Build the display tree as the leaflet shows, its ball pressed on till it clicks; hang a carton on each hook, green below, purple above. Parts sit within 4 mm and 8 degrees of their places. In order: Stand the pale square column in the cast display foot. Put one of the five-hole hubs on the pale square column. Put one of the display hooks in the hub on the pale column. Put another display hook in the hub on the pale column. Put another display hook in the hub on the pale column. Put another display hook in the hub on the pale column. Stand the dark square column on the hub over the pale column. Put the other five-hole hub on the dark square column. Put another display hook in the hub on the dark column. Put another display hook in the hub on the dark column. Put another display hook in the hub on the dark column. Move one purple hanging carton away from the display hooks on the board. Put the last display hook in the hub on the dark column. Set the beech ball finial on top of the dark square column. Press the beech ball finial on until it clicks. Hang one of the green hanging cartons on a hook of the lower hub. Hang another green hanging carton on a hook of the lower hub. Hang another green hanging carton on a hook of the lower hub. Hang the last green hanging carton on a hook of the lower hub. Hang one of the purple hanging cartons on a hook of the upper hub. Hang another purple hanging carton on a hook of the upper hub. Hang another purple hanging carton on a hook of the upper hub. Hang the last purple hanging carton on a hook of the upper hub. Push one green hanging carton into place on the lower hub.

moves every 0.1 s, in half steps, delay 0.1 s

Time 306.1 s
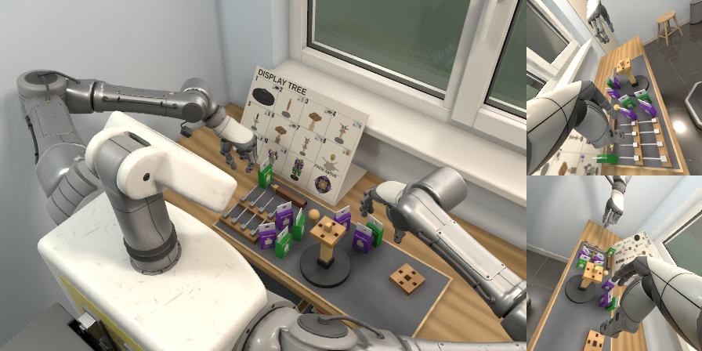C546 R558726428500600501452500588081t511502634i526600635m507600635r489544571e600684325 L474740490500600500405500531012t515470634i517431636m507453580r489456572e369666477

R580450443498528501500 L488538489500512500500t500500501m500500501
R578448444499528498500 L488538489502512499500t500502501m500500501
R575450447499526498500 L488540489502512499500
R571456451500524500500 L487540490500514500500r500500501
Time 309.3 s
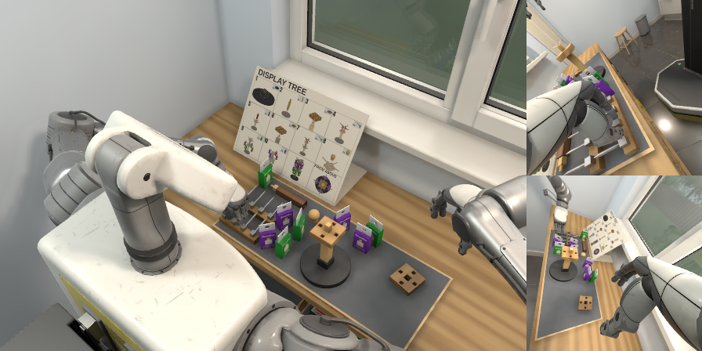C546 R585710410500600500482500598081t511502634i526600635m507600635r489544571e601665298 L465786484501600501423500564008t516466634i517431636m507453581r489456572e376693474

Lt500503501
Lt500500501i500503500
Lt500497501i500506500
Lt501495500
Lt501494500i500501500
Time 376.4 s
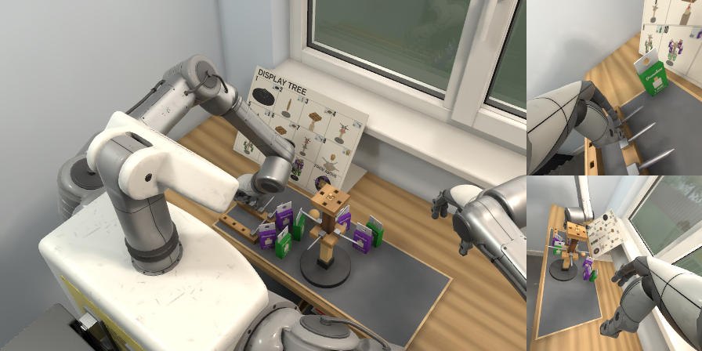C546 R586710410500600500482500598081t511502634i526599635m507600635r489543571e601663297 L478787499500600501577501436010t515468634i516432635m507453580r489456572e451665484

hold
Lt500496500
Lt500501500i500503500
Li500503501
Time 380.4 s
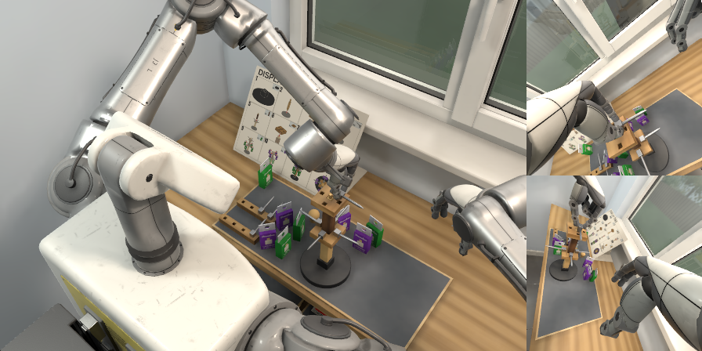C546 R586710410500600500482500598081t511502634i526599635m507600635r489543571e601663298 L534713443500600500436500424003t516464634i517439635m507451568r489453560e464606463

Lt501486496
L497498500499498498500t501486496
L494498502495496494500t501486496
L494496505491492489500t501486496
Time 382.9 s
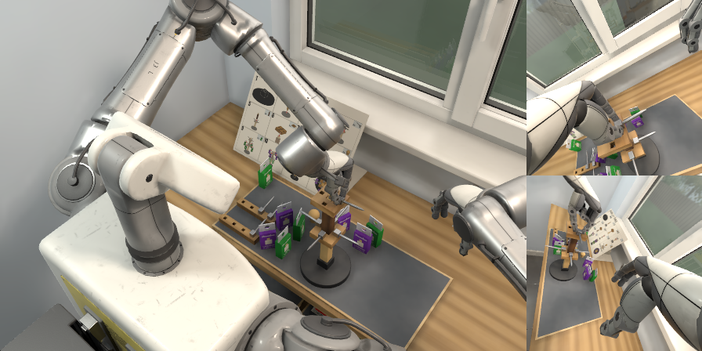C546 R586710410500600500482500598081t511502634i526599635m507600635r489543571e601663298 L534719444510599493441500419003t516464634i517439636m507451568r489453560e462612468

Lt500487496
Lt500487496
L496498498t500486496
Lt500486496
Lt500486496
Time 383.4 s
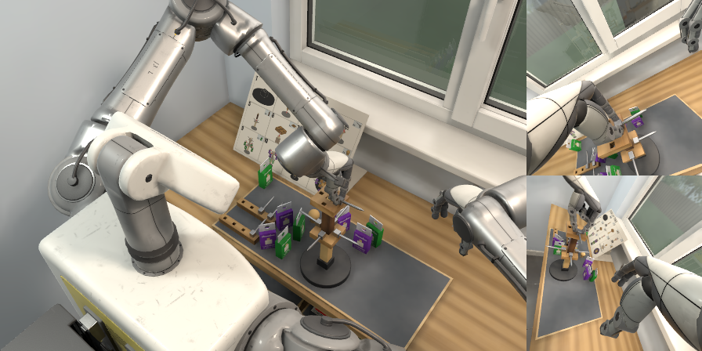C546 R586710410500600500482500598081t511502634i526599635m507600635r489543571e601663298 L533719444510599493441500419003t516464634i517439636m507451568r489453560e462612468

Lt500487496
Lt500487496
Lt500490497i502511496
L497496500t500497499i501504499
Lt500501500i500499500
hold
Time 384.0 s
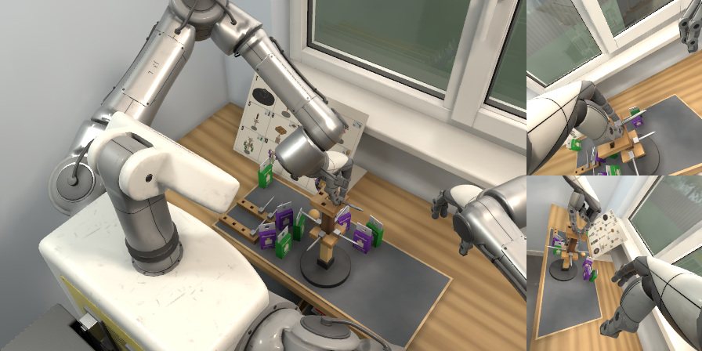C546 R586710410500600500482500598081t511502634i526599635m507600635r489543571e601663298 L533719444510599493441500419003t516465634i517439636m507451568r489453560e462612468

Li500499500
Lt500501500i500499500
L496494498t499503500i499497500
L496474498t499506500i499492499m500501503r500502503
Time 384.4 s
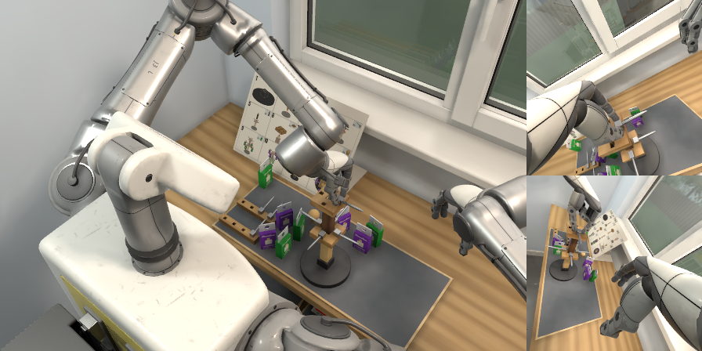C546 R586710410500600500482500598081t511502634i526599635m507600635r489543571e601663298 L533718444510599493441500419006t516466634i517437636m507451568r489453560e462612468

L493456504500498500500t499504500i499493499m500501504r500503507
L476464521500482500500t500501500i500496500m500501508r500503507e477474498
L454488542500462503500t501498500m500500505r500501506e481488503
L440516559500448506500i500501500m500499504r500500504e488510513
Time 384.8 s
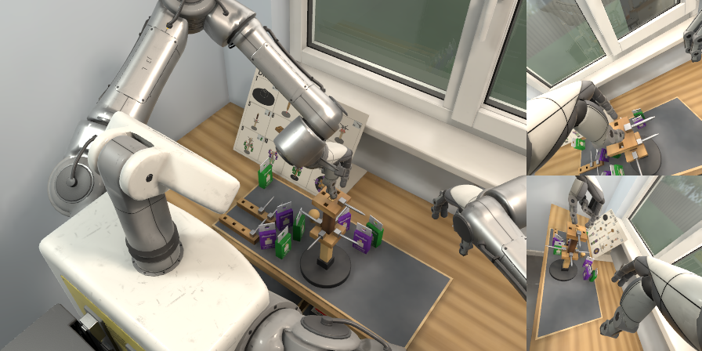C546 R586710410500600500482500598081t511502634i526599635m507600635r489543571e601663298 L531712445510599494445500416013t515471634i516430635m507452573r489456566e458607467

L432538568500442506500m500500502r500500503e493524519
L430554569500440506500t500499500m499500502r500500502
L431562567500440506500m499500502
L435570563500444506500m500500502
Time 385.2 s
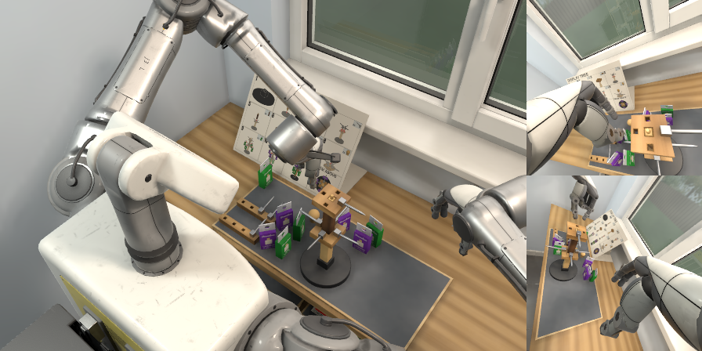C546 R586710410500600500482500598081t511502634i526599635m507600635r489543571e601663298 L518719459509600496483498401011t515468634i517431636m507452577r489456570e455611471

L438574560500446506500m500500502
L440578556502450506500
L443582553501452504500m500501502
L446586551501454504500e502570521
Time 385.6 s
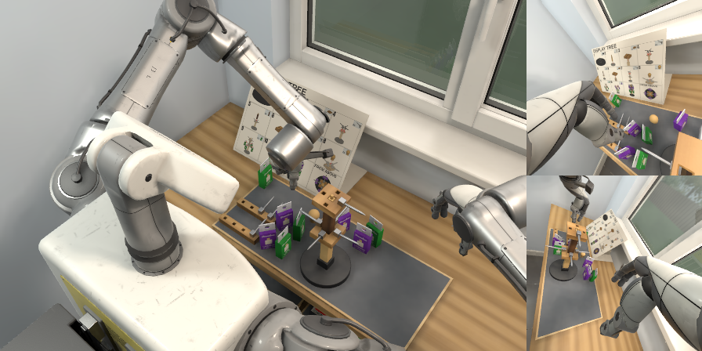C546 R586710410500600500482500598081t511502634i526599635m507600635r489543571e601663298 L505735472506600499523497403010t515468634i517431636m507452579r489456571e455624477

L450588550501456504500m500500501e503574519
L452588546500460503500e497578518
L454588544500460503500e493578516
L454590544500460503500
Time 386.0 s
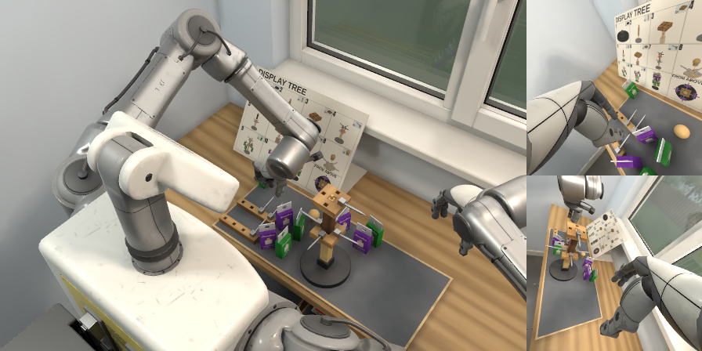C546 R586710410500600500482500598081t511502634i526599635m507600635r489543571e601663297 L493757484503600500557498418010t515468634i517431636m507453580r489456571e454644482

L457588542500464503500
L463582531501472502500
L474570522501482502500
L485540510500490500500
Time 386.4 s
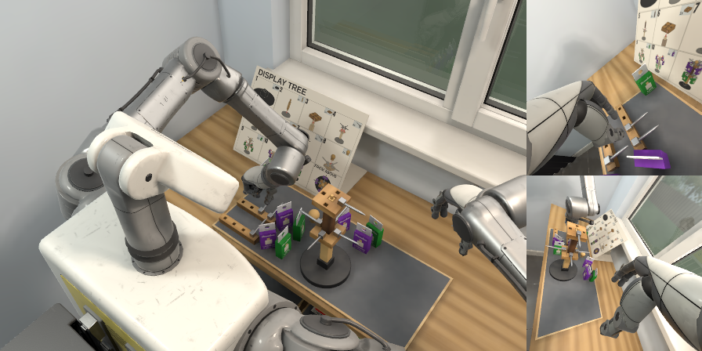C546 R586710410500600500482500598081t511502634i526599635m507600635r489543571e601663297 L486774492501600500574499433010t515468634i517431636m507453581r489456571e453657484

hold
L499498498502500499500
hold
hold
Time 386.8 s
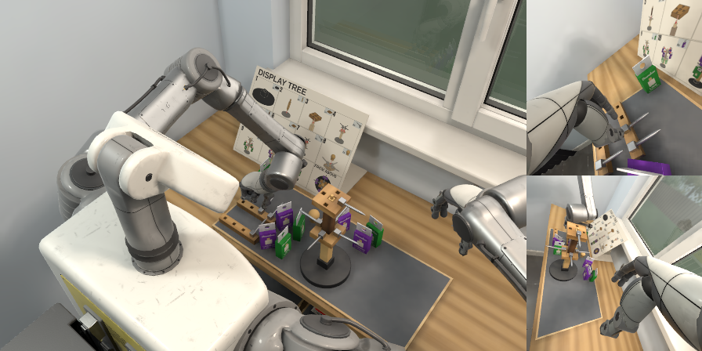C546 R586710410500600500482500598081t511502634i526599635m507600635r489543571e601663297 L484779493501600500577500437010t515468634i517431636m507453581r489456571e452661484

hold
hold
hold
L499514498
L500530500
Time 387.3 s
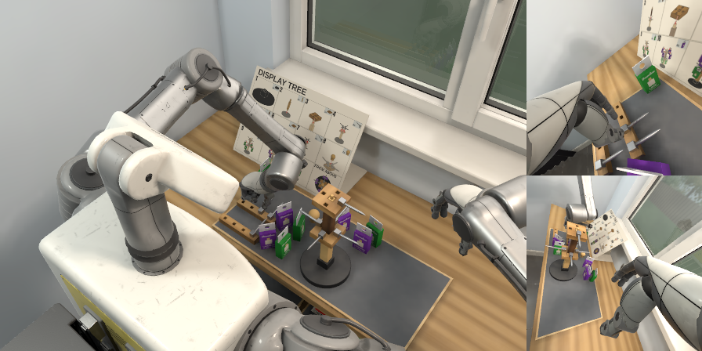C546 R586710410500600500482500598081t511502634i526599635m507600635r489543571e601663298 L484780493501600500577500436010t515468634i517431636m507453581r489456571e453662483

L499534498
L497528500
L497516500
hold
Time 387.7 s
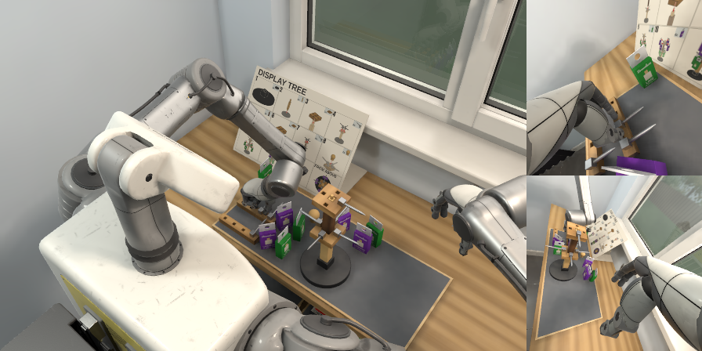C546 R586710410500600500482500598081t511502634i526599635m507600635r489543571e601663298 L485786493500600500577500436010t515468634i517431636m507453581r489456571e454667483

hold
Lt500498500i500502500
Lt501495500i500505500
Lt501495500i500505500
Lt501495500i501506500
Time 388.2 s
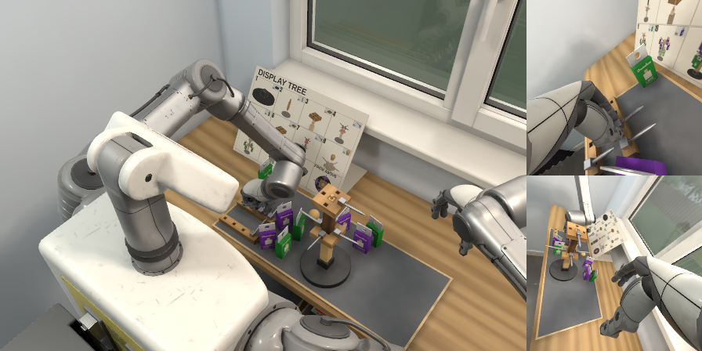C546 R586710410500600500482500598081t511502634i526599635m507600635r489543571e601663297 L485786493501600500577500436007t516466634i517432636m507453581r489456571e454668482

Lt501495500i501506500
Lt500499500i500503500
Lt501494498i501505498m500500499
Lt501489496i501510496m500500496r500500497
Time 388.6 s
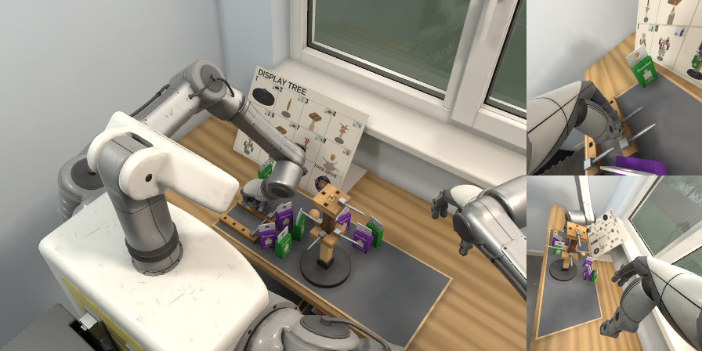C546 R586710410500600500482500598081t511502634i526599635m507600635r489543571e601663298 L485786493501600500577500436003t516464635i517437636m507453581r489456571e454667482

L497496500t501485495i502513495
L497480500t501486496m500500497r500500497
L499460496500498500500t501486496m500500497r500500497
L505438488500482500500t501486496m500500497r500500497
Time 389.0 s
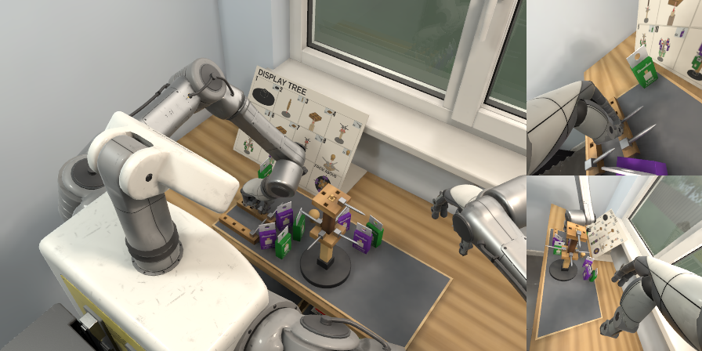C546 R586710410500600500482500598081t511502634i526599635m507600635r489543571e601663298 L485785493501600500577500436001t516462634i517437636m507453577r489456568e454666483

L513420478502464499500t501487496m500500497r500500497
L521408472502450499500t501487496m500500497r500499497
L526400465500444500500t501487496m500500497r500499497e507456496
L527396464500440500500t501487496m500500497r500499497
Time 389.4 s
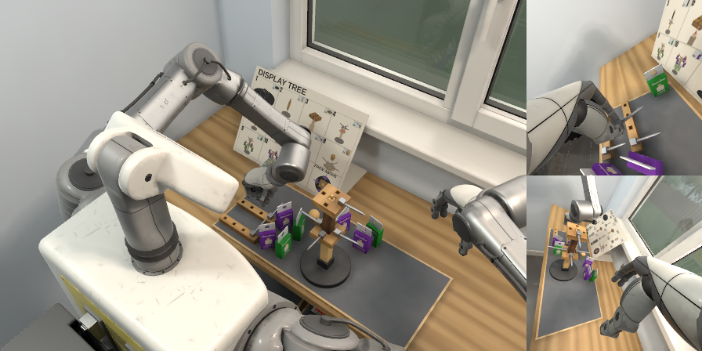C546 R586710410500600500482500598081t511502634i526599635m507600635r489543571e601663298 L488766488501600502592500461001t516462634i517437636m507452573r489455564e453654484

L526396462502438499500t501487496m500500497
L526398462502438499500t501487496m500500497r500499498
L526398462499438498500t501487496m500499497
L527406464499438498500t501487496r500499499
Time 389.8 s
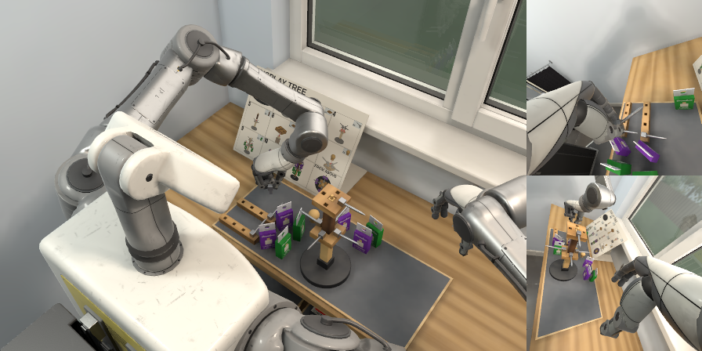C546 R586710410500600500482500598081t511502634i526599635m507600635r489543571e601663298 L494747481501600505600499499001t516462634i517437636m507452570r489455561e452647483

L527416461500438497500t501487496
L527424461500436497500t501487496e496476498
L526430462500436497500t501487496
L527438464502436499500t501487496
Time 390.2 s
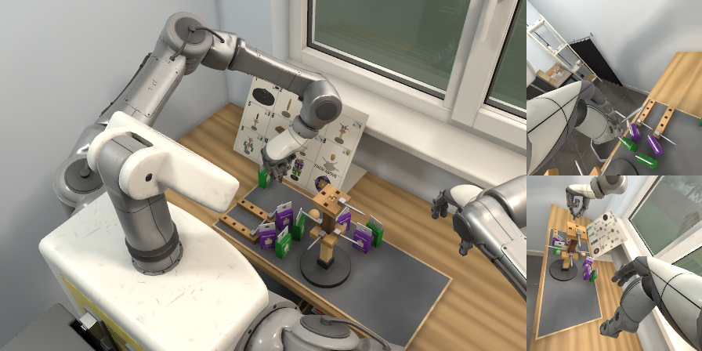C546 R586710410500600500482500598081t511502634i526599635m507600635r489543571e601663297 L500728473501600506590497544002t516462634i517437636m507451568r489454560e450640483

L526442462500436497500t501487496
L527448461500436497500t501487496
L527454461500436497500t501487496
L526460462500436497500t501487496
